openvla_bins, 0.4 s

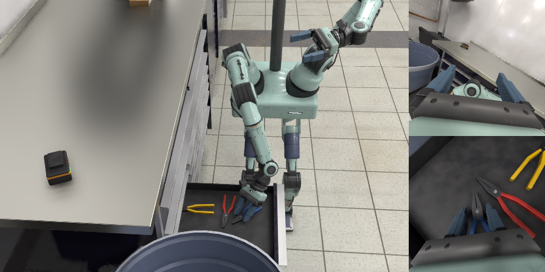R 151 317 1927, -45 88 17, -66 -45 59, 41. L 333 -306 1674, -95 26 -15, -30 -77 56, 94. Camera 1489, -4 -77 -63

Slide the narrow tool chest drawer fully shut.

138 111 111 125 126 131 113 128 128 128 128 128 128 255
